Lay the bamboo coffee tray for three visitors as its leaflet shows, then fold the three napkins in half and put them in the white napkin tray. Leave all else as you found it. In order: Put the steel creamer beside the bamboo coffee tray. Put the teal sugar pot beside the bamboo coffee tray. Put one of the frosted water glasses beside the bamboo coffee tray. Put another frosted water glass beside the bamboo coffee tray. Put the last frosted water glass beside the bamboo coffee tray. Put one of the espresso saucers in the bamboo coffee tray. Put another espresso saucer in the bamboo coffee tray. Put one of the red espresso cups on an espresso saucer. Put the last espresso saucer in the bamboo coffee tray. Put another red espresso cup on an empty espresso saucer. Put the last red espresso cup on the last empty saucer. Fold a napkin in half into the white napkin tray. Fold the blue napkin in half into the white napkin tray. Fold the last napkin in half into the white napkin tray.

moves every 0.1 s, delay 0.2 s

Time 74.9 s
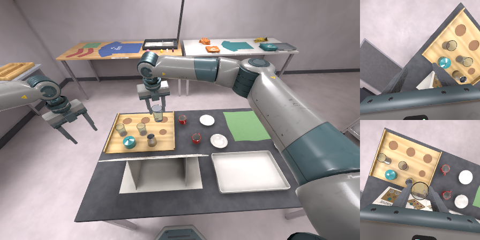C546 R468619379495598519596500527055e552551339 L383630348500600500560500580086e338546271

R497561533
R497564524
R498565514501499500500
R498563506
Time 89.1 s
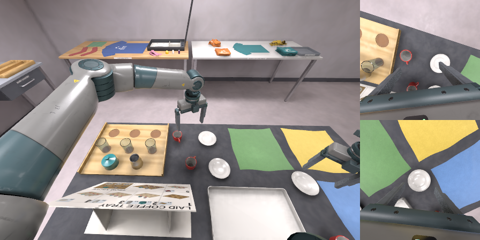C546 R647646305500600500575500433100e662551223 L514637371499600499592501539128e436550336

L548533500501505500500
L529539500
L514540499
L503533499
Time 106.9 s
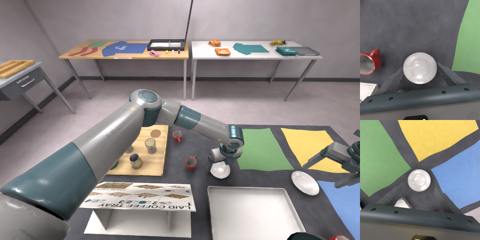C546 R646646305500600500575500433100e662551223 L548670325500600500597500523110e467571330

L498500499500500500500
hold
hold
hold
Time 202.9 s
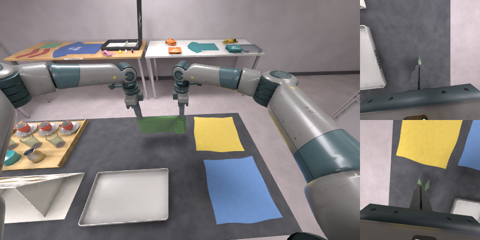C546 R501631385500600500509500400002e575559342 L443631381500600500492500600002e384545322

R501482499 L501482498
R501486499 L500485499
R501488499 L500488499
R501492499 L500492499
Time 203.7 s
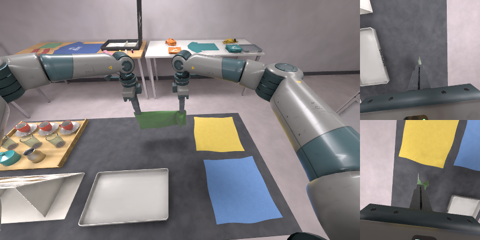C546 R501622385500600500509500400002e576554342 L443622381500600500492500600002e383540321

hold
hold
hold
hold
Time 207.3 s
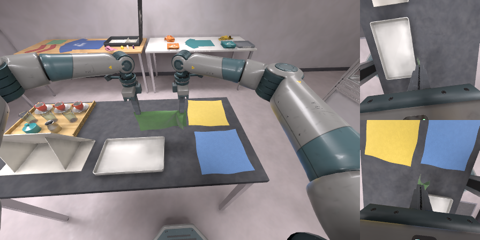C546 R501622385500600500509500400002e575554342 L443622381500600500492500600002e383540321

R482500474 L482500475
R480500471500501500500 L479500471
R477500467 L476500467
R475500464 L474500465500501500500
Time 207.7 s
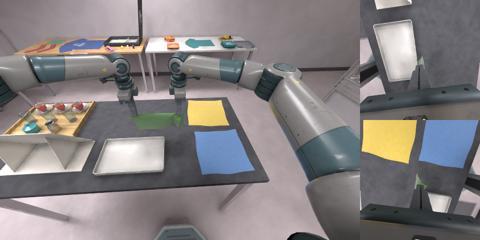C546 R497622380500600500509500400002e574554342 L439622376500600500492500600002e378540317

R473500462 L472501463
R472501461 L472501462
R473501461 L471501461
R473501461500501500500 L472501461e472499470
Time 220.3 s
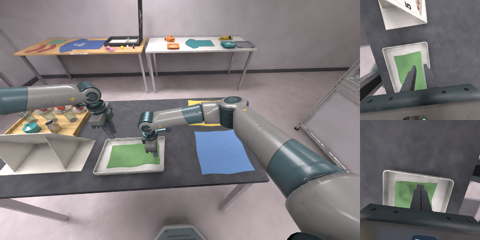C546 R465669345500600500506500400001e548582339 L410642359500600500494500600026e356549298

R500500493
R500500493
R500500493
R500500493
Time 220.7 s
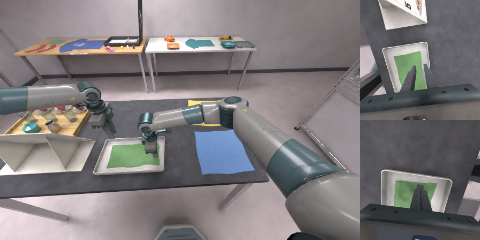C546 R465669344500600500506500400001e548582339 L410642359500600500494500600026e356549298

R500500493
R500500493
hold
hold
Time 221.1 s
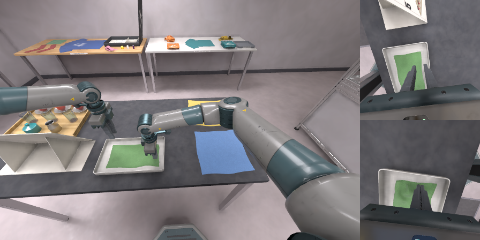C546 R465669342500600500506500400001e548583339 L410642359500600500494500600026e356549298

hold
hold
R501493499 L501499499500500500524
R501485499
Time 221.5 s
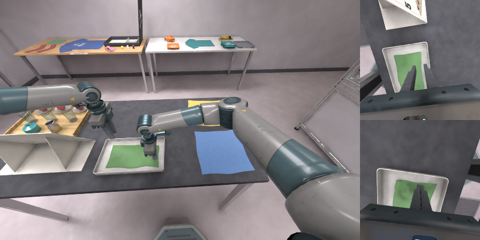C546 R465669341500600500506500400001e548583339 L410642359500600500494500600026e356549298

R501473499
R502464499
R504453499
R509447500 L503499498
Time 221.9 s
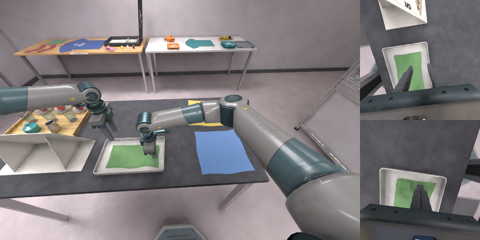C546 R465664341500600500506500400001e548581340 L410642359501600500494500600050e356549298

R523452502 L508499498
R540462505 L516499498
R555478507 L526500498
R564489508 L536501498
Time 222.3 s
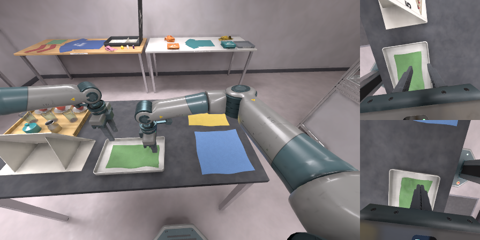C546 R468650341500600500506500400001e552572342 L411642359501600500494500600050e357549299

R567497508 L547501497e523499525
R568500508 L555502497
R568501508500499500500e562494490 L561502496
R568501508 L564503496
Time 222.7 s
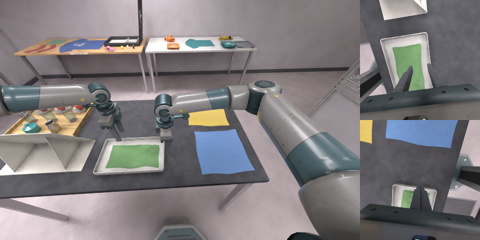C546 R487646344500600500506500400001e569568342 L422643359500600500494500600050e360549303

R568501509 L566503496501499500500
R568502509 L567502496
R568502509 L568502496e548502534
R568502508 L568503496500500500500
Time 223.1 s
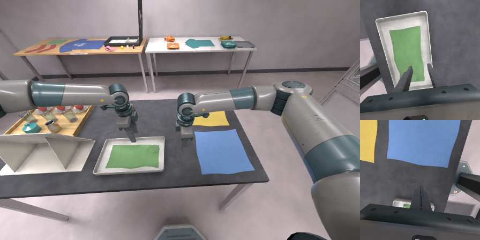C546 R507647347499600500507500400001e589567338 L441644358500600500494500600050e371549313

R568501508 L567503496
R568501508e553494471 L567503496
R567501508500499499500e550492470 L567503495
R567501508 L567503495500499500500
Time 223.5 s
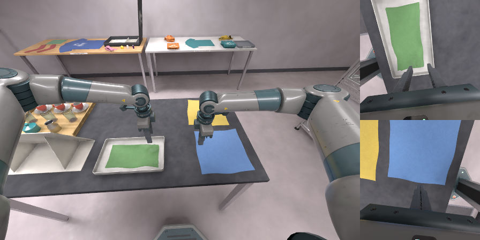C546 R528646350499600500507500400001e608565331 L462644357500600500493500600050e386549324

R567501509 L566503495
R567501509 L566502496
R567501509 L566503496
R566501508 L566503496
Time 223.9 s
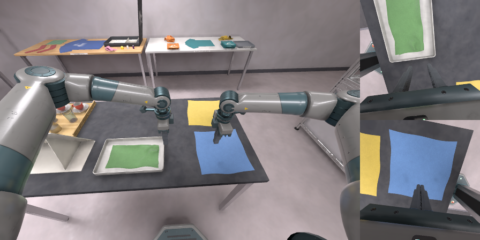C546 R549648353500600500508500400001e624564321 L482646356499600500493500600050e403552332

R566501508 L566503496
R565503508e530494468 L566502496
R560509508 L566503496501499499500
R552516507500499500500 L564506496
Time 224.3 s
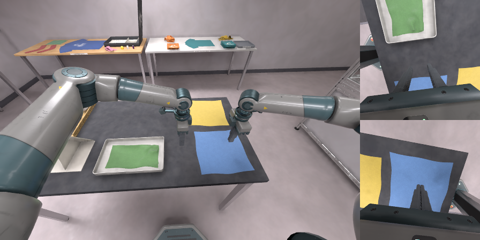C546 R570649356500600500508500400001e636563309 L503647355499600500492500600050e422555337

R537524504 L559512496
R521529502 L551519497e554517497
R508528500 L535526497
R502523499 L519530498
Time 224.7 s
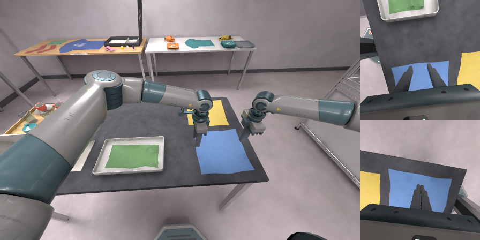C546 R585654359499600500508500400001e643562301 L522649355499600500492500600050e440558338

L506527499
R499506499 L501522499
L500513499
hold
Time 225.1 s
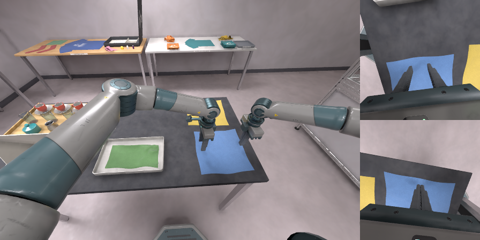C546 R586661359500600500509500400001e642566301 L529659354500600500491500600050e450564337

hold
hold
hold
hold
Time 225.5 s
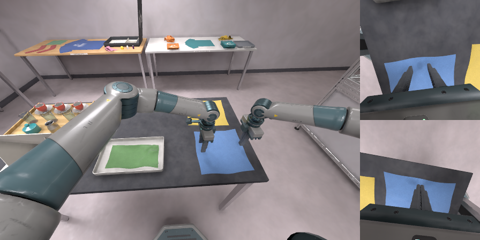C546 R586662359500600500509500400001e643566301 L529661354500600500492500600050e451566336

hold
R498499499 L498499499
R497499499 L497499499
hold
L497499499
R498498499
hold
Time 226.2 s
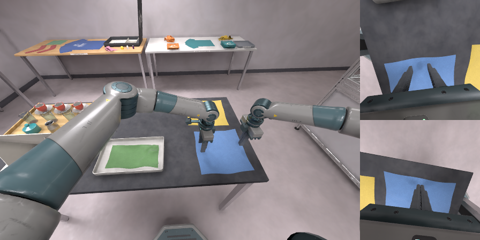C546 R586662359500600500509500400001e642566301 L529661354500600500492500600050e450566336

hold
R499501499500500500540 L499501499500500500503
R499503499500500500540 L499503499
R499506499500500500540 L499506499
R499507499 L499507499
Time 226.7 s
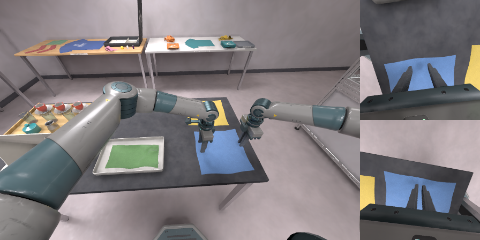C546 R586662359500600500509500400027e642566301 L529662354500600500492500600053e450566336

R499509499 L499509499
R499510499 L500510498
R499510499 L500510498
R500510499 L500510498
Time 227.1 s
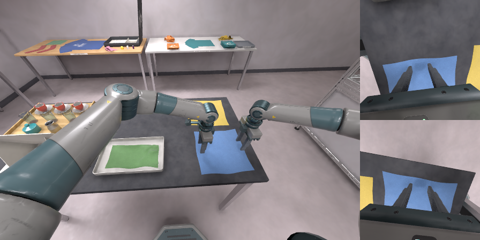C546 R586664359499600500509500400052e642567301 L529664354500600500492500600053e450568336

R500509499 L499509499
R500508499 L498509499
R499507499 L498507500
R499506499 L499506499
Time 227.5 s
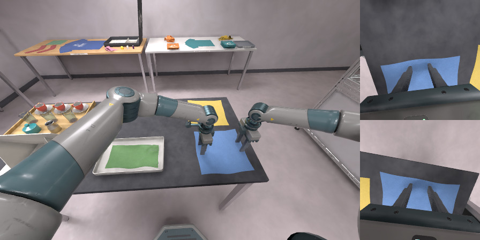C546 R586668359499600500509500400052e641569302 L529668354500600500492500600053e451570336

R499505499 L499505499
R499503499 L499504499
hold
L499501499
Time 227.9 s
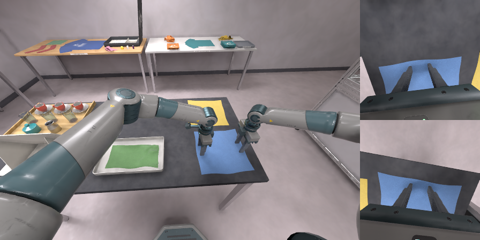C546 R586670359500600500509500400052e641570302 L529670354500600500492500600053e451572335

L499501499500500500497
L499501499500500500496
hold
hold
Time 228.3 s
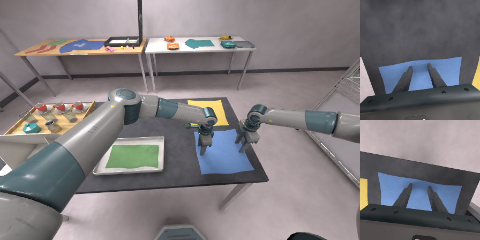C546 R586670359500600500509500400052e641570302 L529670355500600500492500600050e452572336

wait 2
R499501499500500500497 L499501499500500500497
hold
R499501499500500500497 L499501499500500500497
hold
R499501499500500500497 L499501499500500500497
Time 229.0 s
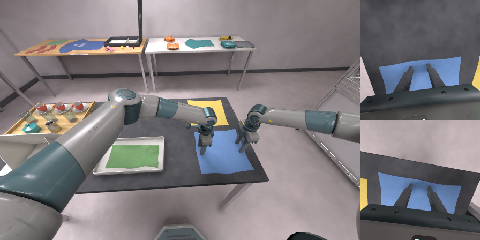C546 R586670359500600500509500400050e641570302 L529670355500600500492500600047e452572336

hold
R499501499500500500497 L499501499500500499497
hold
R499501499500500500497 L499501499500500499497
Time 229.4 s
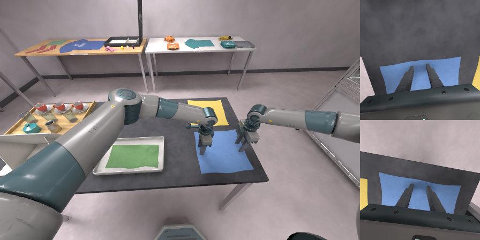C546 R586670359500600500509500400045e641570303 L529670355500600500492500600042e452572336

L499501499500500500500
R499501499500500500497 L499501499500500500497
hold
R499501499500500500497 L499501499500500500497
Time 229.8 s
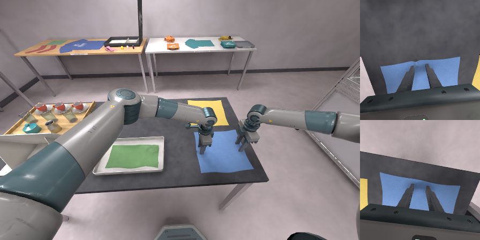C546 R586670359500600500509500400040e641570303 L529670355500600500492500600037e451572336

hold
R499501499500500500497 L499501499500500500497
hold
R499501499500500500497 L499501499500500500497
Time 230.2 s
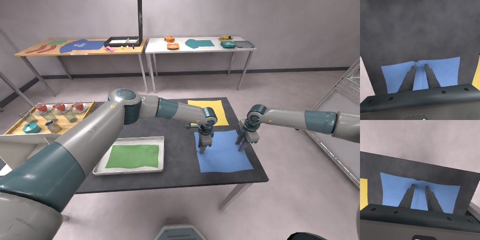C546 R586670359500600500509500400036e641570303 L529670355500600500492500600033e452572336

hold
R499501499500500500497 L499501499500500500497
hold
R499501499500500500497 L499501499500500500497
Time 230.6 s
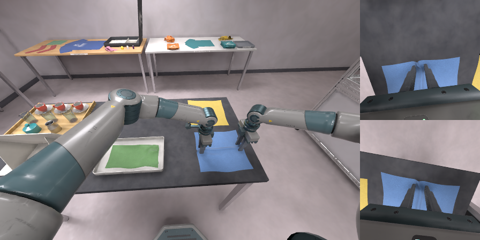C546 R586670359500600500509500400031e641570303 L529670355500600500492500600028e452572336

hold
R499501499500500500497 L499501499500500500497
hold
R499501499500500500497 L499501499500500499497
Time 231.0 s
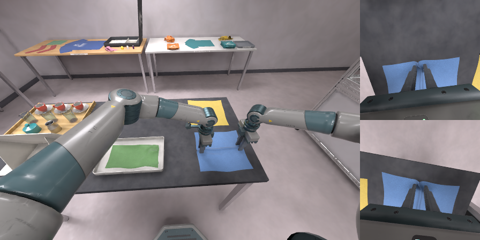C546 R586670359500600500509500400026e641570303 L529670355500600500492500600023e452572336

hold
R499501499500500500497 L498501499500499499497
hold
R499501499500500500497 L499501499500500500497
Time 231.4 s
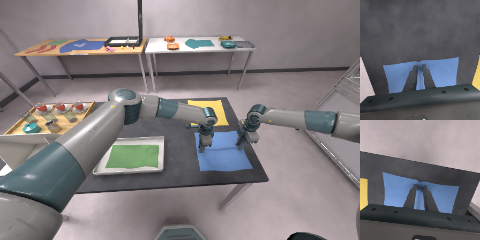C546 R586670359500600500509500400022e641570303 L529670355500600500492500600018e452572336

hold
R499501499500500500497 L499501498500500500497
hold
R499501499500500500497 L499501498500500500497
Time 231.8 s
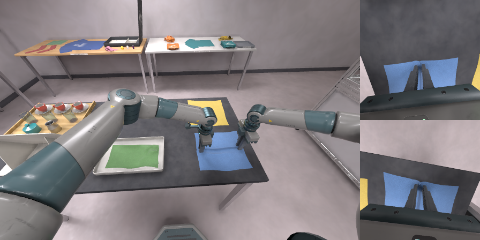C546 R586670359500600500509500400017e641570303 L529670355500600500492500600013e451572336

hold
R499501499500500500497 L498501499500500500497
hold
R500501499500500500497
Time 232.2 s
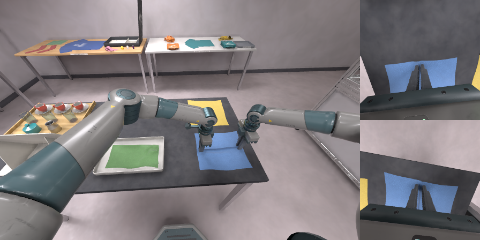C546 R586670359500600500509500400013e641570303 L529670355500600500492500600006e452572336

hold
R500501499500500500497
L498501499500500500508
hold
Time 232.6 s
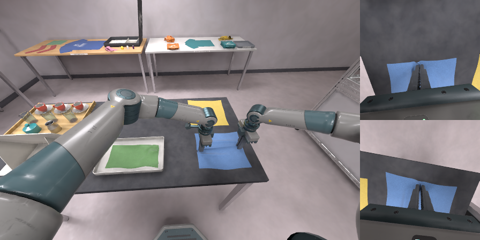C546 R586670359500600500509500400007e640570303 L529670355500600500492500600003e451572336

hold
hold
R500501499500501500508
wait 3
R500499499500500500504 L498498499500500500504
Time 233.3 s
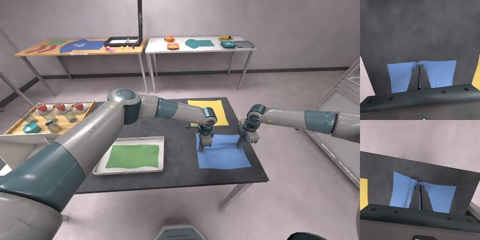C546 R586670359500600500508500400004e641570303 L529670355500600500492500600004e451572336

R500496499 L498496499
R500492499 L498492499
R500487498 L499488499
R500483498 L499483498
R499480498 L499480498
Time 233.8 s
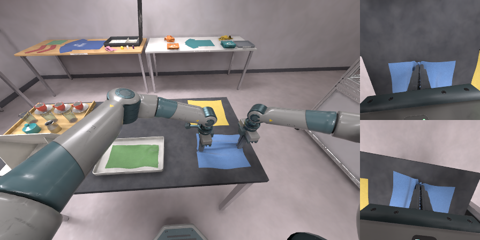C546 R586669359500600500508500400003e641570302 L529669354500600500492500600003e451572335

R499477499 L499477499
R499475499 L499475499
R499472499 L499472499
R499469499 L499469499
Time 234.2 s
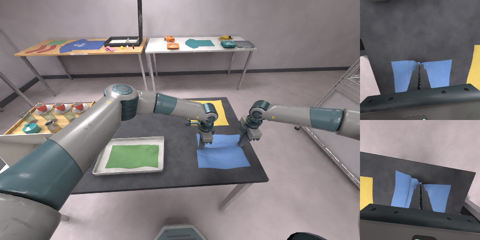C546 R586663359500600500508500400003e642568301 L529663354500600500492500600003e450568336

R499468499 L499468499
R499467499e502485500 L499467499
R499467498 L499467499
R499467498 L499468498
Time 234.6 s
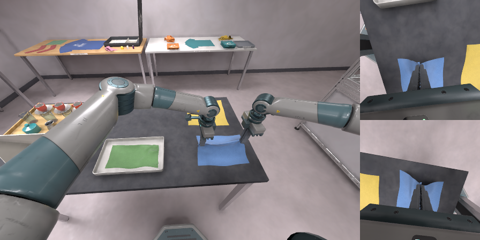C546 R586654359500600500508500400003e643564300 L529654354500600501492500600003e449563337

R500467499 L499467499
R499467499 L499467498
R499467499 L499467499
R499468499 L499468499
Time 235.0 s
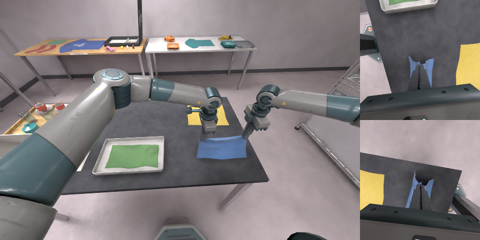C546 R586644359500600500508500400003e644559299 L529644354500600500492500600003e448556337

R499468499 L499469499
R499470499 L499470498
R499472498 L499472498e501482499
R499474499 L499474498
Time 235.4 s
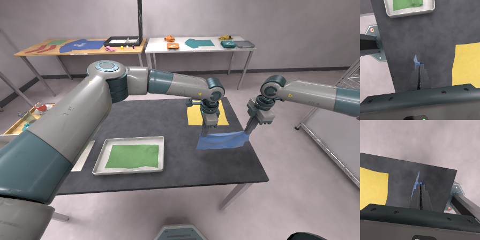C546 R586634359500600500508500400003e645556299 L529634354500600500492500600003e447550337

R499477498 L499478499
R499480499 L499481499
R499484499 L499484499
R499487499 L499487499
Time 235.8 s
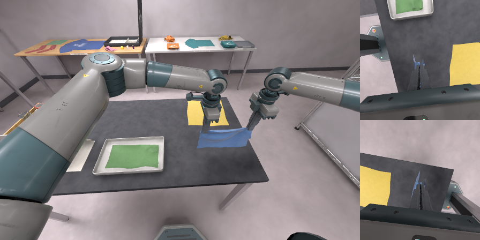C546 R586627359500600500508500400003e645553298 L529627354500600500492500600003e446545337

L499491499
hold
hold
hold
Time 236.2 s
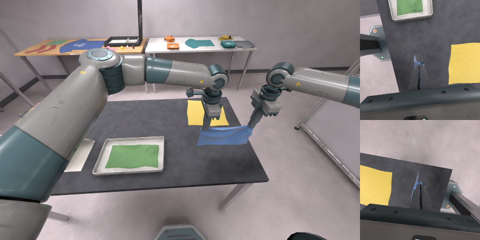C546 R586623359500600500508500400003e645552298 L529623354500600500492500600003e446543337

hold
hold
hold
hold
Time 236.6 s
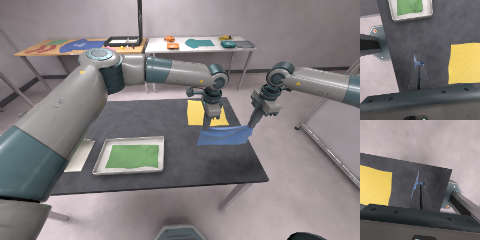C546 R586623359500600500508500400003e645551298 L529623354500600500492500600003e446542337

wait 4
R494498497 L493499498
R488498496 L487499496
R480498494 L480499495
R474499493e490496513 L474499493
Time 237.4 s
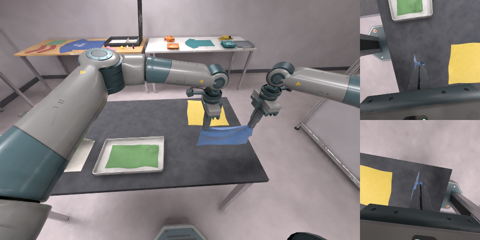C546 R586623359500600500508500400003e645551298 L529623354500600500492500600003e446542337

R468499492e488497516 L468499492
R463499490 L463499490
R458499488 L457498489
R453499487 L453499487499500501500
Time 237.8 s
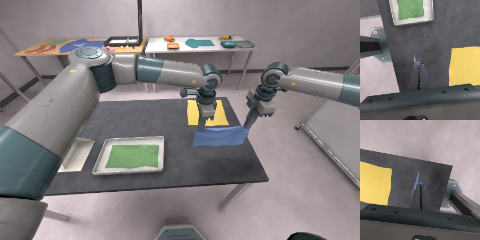C546 R579623357500600500508500400003e643550301 L522623353500600501492499600003e439541337

R449499486 L449499487
R447499486 L447499486
R446499486e470498530 L446500486
R445499486500501501500 L446500486e448496488
